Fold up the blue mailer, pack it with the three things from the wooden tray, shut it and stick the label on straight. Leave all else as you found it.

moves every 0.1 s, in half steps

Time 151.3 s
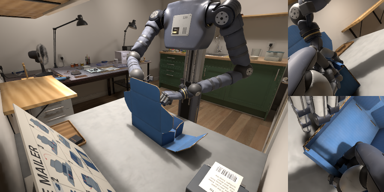C523 R495604419471591529565541436000t517539622i517560624m507545563r490543556l478542551e480538496 L519596430440579487577561517000t522455580i518452625m506457574r490460566l478461560e642549453

hold
hold
hold
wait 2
L500502498
hold
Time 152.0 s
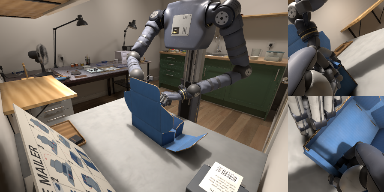C523 R495604419471591529565541436000t517539622i517560624m507545563r490543556l478542551e480538496 L519597431440579487577561517000t522455580i518452625m506457574r490460566l478461560e641549453

hold
hold
L487500491
L478498484500502500500
L481498488
L489500491
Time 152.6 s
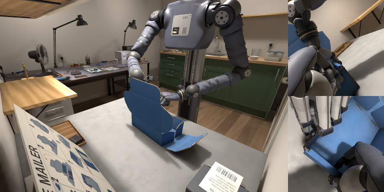C523 R495604419471591529565541436000t517539622i517560624m507545563r490543556l478542551e480538496 L516596429440579488577561516000t522456580i518456623m506457574r490460566l478461560e639551451

L491500493i499496501
L491500493
L491500493
L491500491i498492503
hold
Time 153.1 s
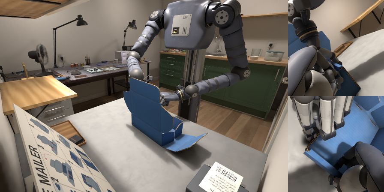C523 R495604419471591529565541436000t517539622i516560624m507545563r490543556l478542551e480538496 L515596428440579488577561516000t521456580i518457623m506457574r490460566l478461560e637551450

L495502494i498491503
Li498493502
Li498492503
L498500496500500498500i498490503
L503490506501502488500i498489503
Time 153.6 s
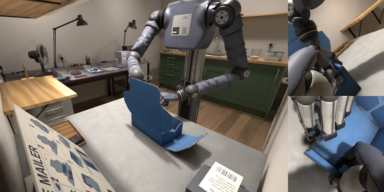C523 R495604419471591529565541436000t517539622i516560624m507545563r490543556l478542551e480538496 L515596428441580488578561516000t522456580i518456623m506457574r490460566l478461560e637551451

L507476513504506477500
L497462510503514474500i498491503e484506522
L480458498501520474500i499497501
L458470486498522480500i500502499
L448488479495522486500i501505499
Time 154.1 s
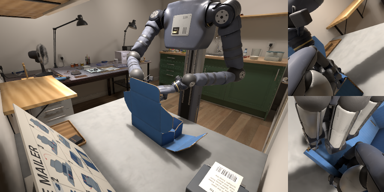C523 R495604419471591529565541436000t517539622i517560624m507545563r490543556l478542551e480538496 L512589429457590496590543506000t522455580i517448626m506457574r490460566l478461560e630554450

L464498486497516494500i501504499
L487500493500506498500
hold
hold
L502512500
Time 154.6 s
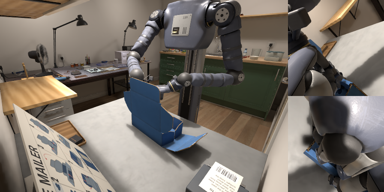C523 R495604419471591529565541436000t517539622i517560624m507545563r490543556l478542551e480538496 L507588427460592497592540499000t522455580i517452625m506457574r490460566l478461560e625555443

L502524500
L502524500
L502516500
L504520500
L502524500
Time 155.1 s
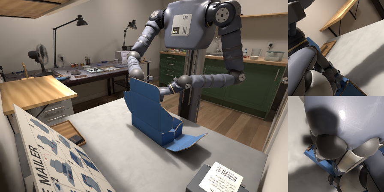C523 R495604419471591529565541436000t517539622i517560624m507545563r490543556l478542551e481538496 L507591427458591497591542499000t522455580i517452625m506457574r490460566l478461560e626555443

L502530500
L504534500
L504540500
L502544500i500501500
Rt504527486i505471486 L502544502
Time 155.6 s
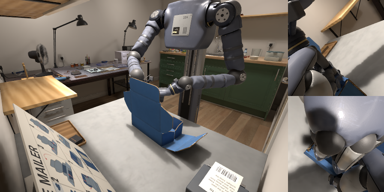C523 R495604419471591529565541436000t516540622i516560625m506545563r490543556l478542551e481538496 L508592427456590497590544499000t522455580i517451625m506457574r490460566l478461560e627555442

hold
L502542500501502492500i500502499
hold
Li500503499
L502538500
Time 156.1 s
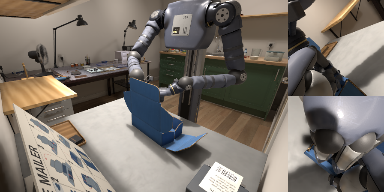C523 R495604420471591529565541436000t516539622i516560624m506545563r490543556l478542551e481538496 L508592427456590497590544499000t522455580i517451625m506457574r490460566l478461560e627555442

L504518500
L506494499i500504499
L511472491501502494500i501506498
L522456480502504498500i501505498
L540456464502506498500i500499500e535476452
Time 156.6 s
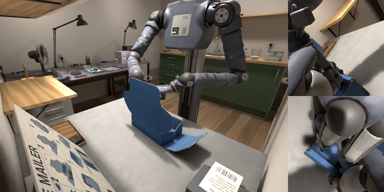C523 R495604419471591529565541436000t517539622i516560624m507545563r490543556l478542551e481538496 L511587425460591498591540497000t521456580i518455624m506457574r490460566l478461560e630554439

L553462450504508496500i500499501e547464431
L558464444504510496500e554450418
L555466444504510496500i500498501
L533480466i499498501
L511492489
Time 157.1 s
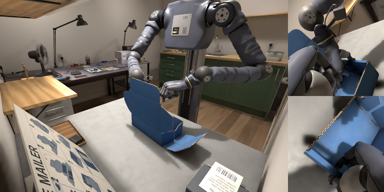C523 R495604419471591529565541436000t517539622i516560624m507545563r490543556l478542551e481538496 L524578413463593503592537491000t522455580i517452625m506457574r490460566l478461560e642542422

L500500500
hold
hold
hold
L500502500
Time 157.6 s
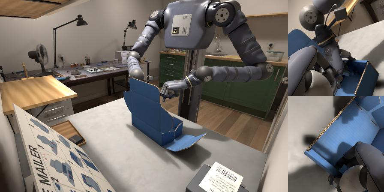C523 R495604419471591529565541436000t517539622i516560624m507545563r490543556l478542551e481538496 L524578413463593503592537492000t522455580i517453624m506457574r490460566l478461560e642542422

L500504502
hold
hold
L500500498
hold
R491504513502498502500t503530485i506469484 L502498496500504498500
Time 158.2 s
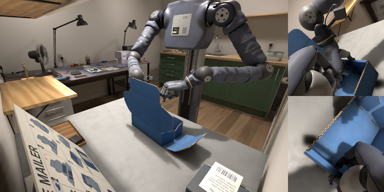C523 R495604420471591529565541436000t517539622i516560624m507545563r490543556l478542551e481538496 L525578413463593504592537491000t522455580i517453624m506457574r490460566l478461560e642542422

R476504537t503530484i506468483 L507496491500512496500
R463504554502498502500 L509494487500516496500
R458504561502498502500i506468483 L509492487500518496500
R458502563 L509494489499518494500
R458502561504496502500 L511494487497518494500
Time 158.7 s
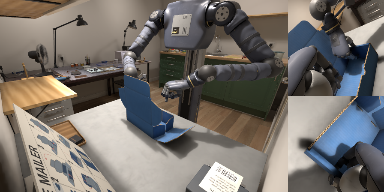C523 R486604433471592528567540437000t517539622i516560624m507545563r490543556l478542551e474539509 L527576410468594508592533477000t522455580i517453624m506457574r490460566l478461560e642536411

R460502558 L510494485497518494500
R462502558502496502500 L510492485500518496500
R460502560 L511492487500516496500
R460500560502498502500 L511494489499516494500
R460500560504498502500 L511494487499518494500
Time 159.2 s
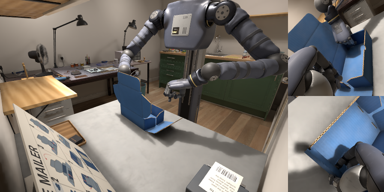C523 R475604449470592527568540439000t517539622i516560624m507545563r490543556l478542551e467538524 L531575407474596511588528462000t522455580i517453624m506457574r490460566l478461560e641531403

R460500558502496502500 L511492487497518494500
R468500544 L509494489498514496500
R486502522
hold
R500500500
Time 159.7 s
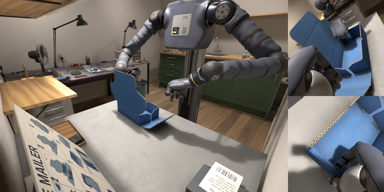C523 R470604456470592526569540440000t517539622i516560624m507545563r490543556l478542551e464535533 L532574405477597512585526455000t522455580i517453624m506457574r490460566l478461560e640529400

R500500500
hold
hold
L498498502
hold
L500498500
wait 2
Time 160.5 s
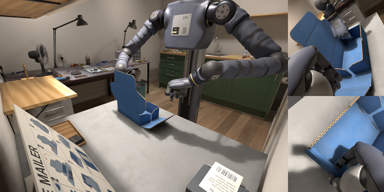C523 R470604456470592526569540440000t517539622i516560624m507545563r490543556l478542551e464535533 L532573405477597512585526455000t522455580i517453624m506457574r490460566l478461560e639529400

hold
Lt500500507i499491503
Lt498507527i498472505
Lt496530542i497456502
Lt494553533i499453497l501500500
Lt496547515i500467495
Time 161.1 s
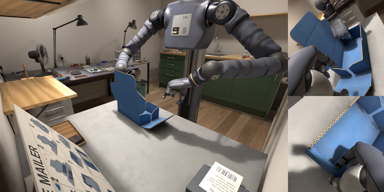C523 R470604456470592526569540440000t517539622i516560624m507545563r490543556l478542551e464535533 L532573405477597512585526455048t516495625i515406627m506457574r490460566l478461560e639529400

Lt498527500
Lt499510498
hold
L502502498t500493501i500504501
L507512485502504504500t500488501i500511501
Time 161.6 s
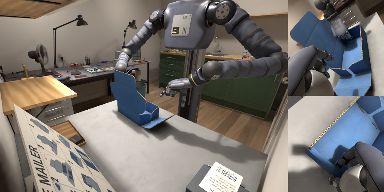C523 R470604456470592526569540440000t517539622i516560624m507545563r490543556l478542551e464535533 L532574405477596513585526454065t515507624i515398625m506457574r490460566l478461560e640529400

L511524469505508508500t500486501i500512501
L514528462507510507500t500489500i500513500
L516530462507510507500t500489500i500512500
L514530462505510508500t500489500i500512500m500500499r500500499l501500499
Rt502530485i507468482 L514530462505510508500t500497500i500503500m500499500l501500500
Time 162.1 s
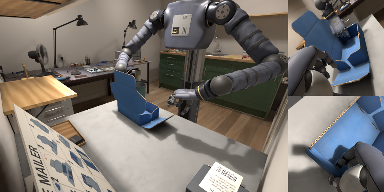C523 R470604456470592526569540440000t517539622i516560624m507545563r490543556l478542551e464535533 L536581395471594520578535449036t515488625i515419625m506457574r490460566l479461559e638531401

L514528462505510508500t501489499i501512499m500500499l500500499
L514530462505510508500t500501500i500499500m500500501l500500501
L514530462505510508500t500502500
L513530467505508508500
L508532479505506506500
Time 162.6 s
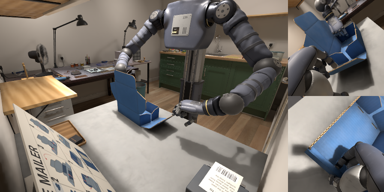C523 R470604456470592526569540440000t517539622i516559624m507545563r490543556l478542551e464535533 L540589386466590527571543444036t515488624i515418625m506456575r490460566l479461560e631535402

L501534492502504502500
L496538502
L493538507
L493540509
L491538511
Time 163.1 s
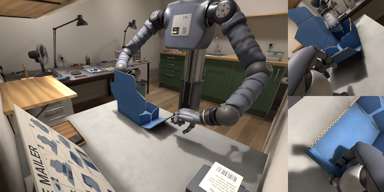C523 R470604456470592526569540440000t517539622i516559624m507545563r490543556l478542551e464535533 L538600387466590528570544444036t515489624i515418625m506456575r490460566l479461560e625540403

L482530522
L471520533
L462510544
L455502551e491512511
L453496555e493510509
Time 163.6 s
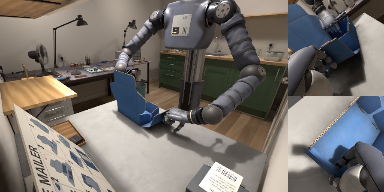C523 R470604456470592526569540440000t517539622i516559624m507545563r490543556l478542551e464536533 L529603397466590528570544444036t515489624i515418625m506456575r490460566l479461560e622543407

L455492555
L457490553
L459484549500500502500
L471464533505500508500i500498500
L482446520512500515500
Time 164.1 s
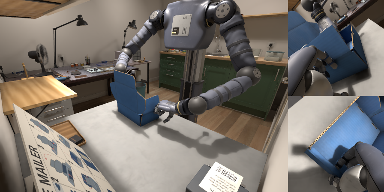C523 R470604456470592526569540440000t517539622i516559624m507545563r490543556l478542551e464536533 L519597409463588530568548445036t515489624i515419625m506456575r490460566l479461560e619546409

L479444526518500522500
L464456542521500524500
L457484551514500515500i500497500
L459508547502500504500
L469518533489500489500
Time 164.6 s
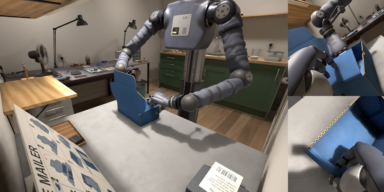C523 R470604456470592526569540440000t517539622i516559624m507545563r490543556l478542551e464536533 L509591420453580539562561450037t515489624i515417625m506456575r490460566l479461560e615550415

L484516520482500478500
L493508509486500483500
Rt501530484 Le501492488
hold
Li500501501
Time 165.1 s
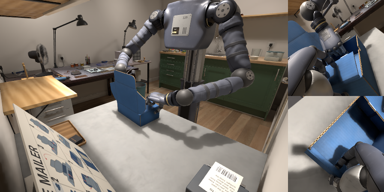C523 R470604456470592526569540440000t517539622i516559624m507545563r490543556l478542551e464535533 L508592422461586532567550446038t515489624i515416625m506456575r490460566l479461560e614548412

L500502500498502498500
L492504503491510491500
L486506505484516482500
L487508507479514476500i500501500
L489508507475510474500
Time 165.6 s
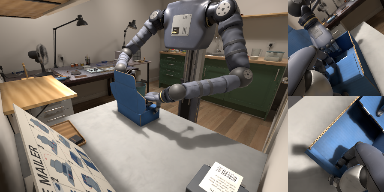C523 R470604456470592526569540440000t517539622i516559624m507545563r490543556l478542551e464536533 L506594422476594524567534434037t515489624i515417626m506456575r490460566l479461560e609546407

L493508507473504475500i500501499
L495510507473500475500t500499500i500502499
L495516507473500473500t500494500i500503500m500500499l500500499
L494520505475500474500t500488499i501509500m500500497r500500497l501500497
L498516498482500484500t501482497i502515498
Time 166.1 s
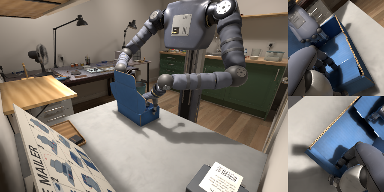C523 R470604456470592526569540440000t517539622i516559624m507545563r490543556l478542551e464536533 L506598423500600501571501429030t515484624i515423625m506456573r490460564l479461558e600544403

L502508496t501486498i501511498m500500497r500500497l501500497
L504504498498500498500t501483497i501511498m500500497r500500497l500500497
L502504498498500498500t500483498i500509499m500500497
L502504498t501483497i501510498m500500497r500500497l500499498
L500504498t501482496i501510498m500500497r500499498l501499498
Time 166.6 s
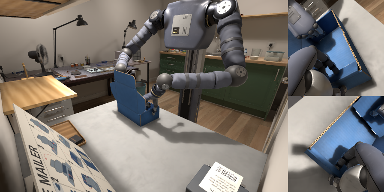C523 R470604456470592526569540440000t517539622i516559624m507545563r490543556l478542551e464535533 L507599421502600498571497430013t516474623i516436623m506456568r490460560l479460554e599543402

L500504500500500500500t501481495i501511497m500500497r500499498
L502504500t501481495i501510497m500500497r500499498l500499498
L502504498i501508498m500500497
L502504498t501483495i501508498m500499498r500499498
L502506498t501484496l500499499
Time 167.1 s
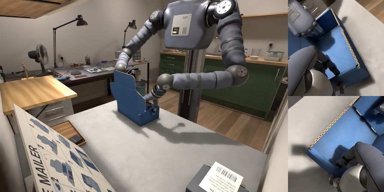C523 R470604456470592526569540440000t516539622i516559624m507545563r490543556l478542551e464535533 L508599420503600497571496430006t516469623i516439623m506456563r490459557l478459552e599543402

L502506498m500499499r499499499
L502508496502502500500t500486496i501510497r499499499
L502508496502504502500r500498499
L500508496
L501510494502502502500
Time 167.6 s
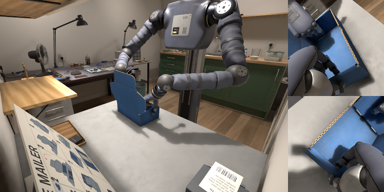C523 R470604456470592526569540440000t516539622i516559624m507545563r490543556l478542551e464535533 L508600420502600498570497428006t516467623i516438623m506455563r490457556l478458551e600543401

L501510494504502502500t501485495i502513496
L501510492
L499510492502502502500
L501510492
hold
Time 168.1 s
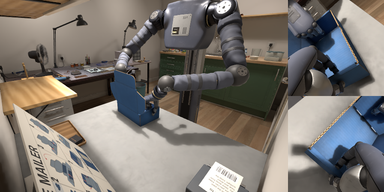C523 R470603456470592526569540440000t517539622i516559624m507545563r490543556l478542551e464535533 L508600419501600500568500427004t517466622i516438624m506455563r490457556l478458551e600543401

hold
L499510494
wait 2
L499512494t501479493i503521492
L499516494t501477491i503523490
L501518494t501476491i504524490
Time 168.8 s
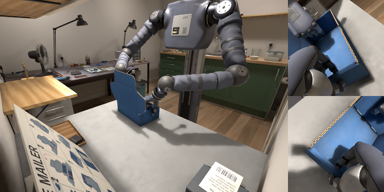C523 R470603456470592526569540440000t516539622i516559624m507545563r490543556l478542551e464535533 L508600419501600500568500427003t517466622i516440623m506455563r490457556l478458551e600543401

L501520494
L499522494500500500500
L499524494t502476490i504521491
L501526492
L501528492
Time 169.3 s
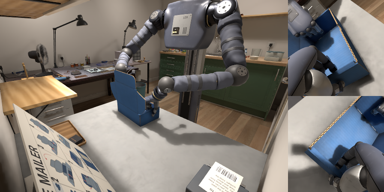C523 R470603456470592526569540440000t516539622i516559624m507545563r490543556l478542551e464535533 L508601419500600500568500427002t517466623i517443622m506454561r490457556l478458551e599543402

L501532492
L501534492502500500500
L501534492
L503534492
hold
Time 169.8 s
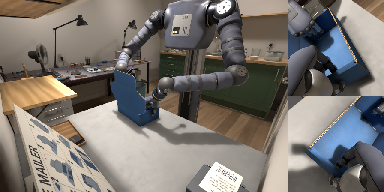C523 R470603456470592526569540440000t516539622i516559624m507545563r490543556l478542551e464535533 L508602419499600499568500427002t517467623i517446622m506454560r490457556l478458551e599543402

hold
hold
L501532494499498492500t502471487i503519491
L502530496495498488500t503468485i504521489
L500528498493498489500
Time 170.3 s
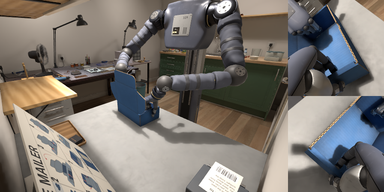C523 R470603456470592526569540440000t516539622i516559624m507545563r490543556l478542551e464535533 L508602419504600494569493428000t517466623i517447621m506455559r490457556l478458551e598543402

L498526500493496489500
L498522502493496487500
L496520502493498487500
L496520504493498489500
L498518502491500489500
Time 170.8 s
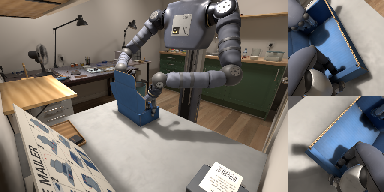C523 R470603457470592526569540440000t516539622i516559624m507545563r490543556l478542551e464536533 L508602419514598485569479431000t516466623i517449620m506455561r490457556l478458551e593543402

L498518502491500489500
L500516502491500489500
L500516502491500489500
L500516502491500489500
L500514500491500489500
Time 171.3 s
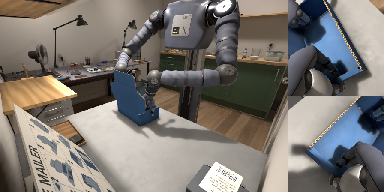C523 R470604457470592526569540440000t516539622i516559624m507545563r490543556l478542551e464536533 L507603420523594476567467433000t516468623i518449620m506455562r490457556l478458551e588543402

L502514500491500489500
L502514500491500489500
Rt501530485 L502514498491500489500
L502514498493500491500i503517492
hold
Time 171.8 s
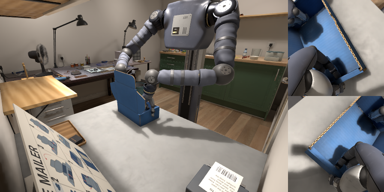C523 R470604457470592526569540440000t516539622i516559624m507545563r490543556l478542551e464536533 L507603419527592472565461435001t517468623i518448620m506455563r490457556l478458551e585542403

hold
hold
Rt500516494i503483493 L502512500499500492500
Rt501500500i500499500 L504512500501500490500
Rt500499500i500501500 L504512500501500488500
Rt500498500i500502500 L504512498501500488500
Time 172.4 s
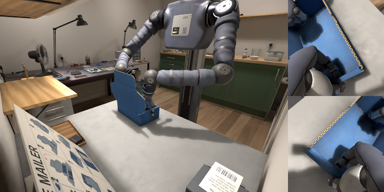C523 R470604456470592526569540440002t517536623i516561624m507545563r490543556l478542551e464536533 L507603419530592474564460434001t517467623i518448621m506455563r490457556l478458551e584542403

Rt499498500i500503500 L504512498501500490500i503519490
R498496498500502500500t499489500i500509500m500500502r500499502l500499501 L504512498501500490500
R500472498493510495500t498485501i499512501m500497504r500500504l501497503
R500448498487518487500i500508501m500498508r500499504l500499504
R500438500482522486500t500494501i500502501m500499507r500497504l500499503
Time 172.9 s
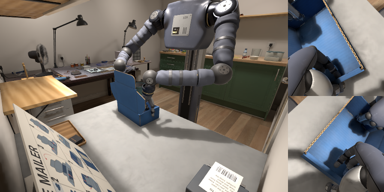C523 R471596456477595522565532431022t515521624i515573625m507543569r490542560l478540554e463534536 L508603419532592475563460433001t517467623i517448621m506455563r490457556l478458551e582542403

R502440500480524486500t500499500i500499500m500501506r500497504l500499505
R510452497478522484500r500499505
R517466492476522486500m500501502l501500504
R525480489476522486500r500500502
R527488487476522486500
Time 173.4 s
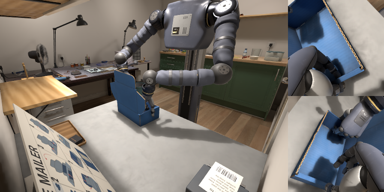C523 R476586454493600505552508415022t515521624i515572625m507544574r490540566l479539560e464533548 L508603419532592475563460433001t517467623i517448621m506455563r490457556l478458551e583542403

R531492487475520489500
R531492487475520489500
R531492487475520489500
R531492487475520489500 Lt502468486i504520490
R531492487475522489500
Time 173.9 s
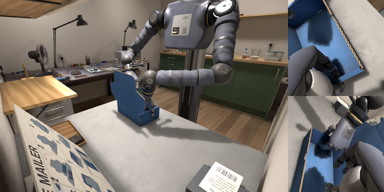C523 R485583450502598482534482408022t515521624i515572625m507544574r490540566l479539560e472537558 L508603419532592475563460433001t517467623i517448621m506455563r490457556l478458551e583542403

R531492487474522487500
R533494487474520487500
R529494487477518488500
R517496490485512493500
hold
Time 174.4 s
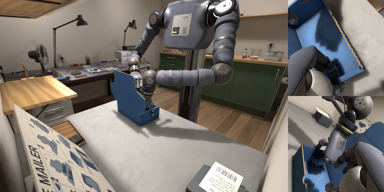C523 R492581446507593464517463409022t515521624i515572625m507544574r490540566l479539560e483542564 L508603419532592475563460433001t517467623i517447621m506455563r490457556l478458551e583542403

hold
R498502500500500500500
hold
Ri500501500
Rt515507501i500508501m499499506r500500502
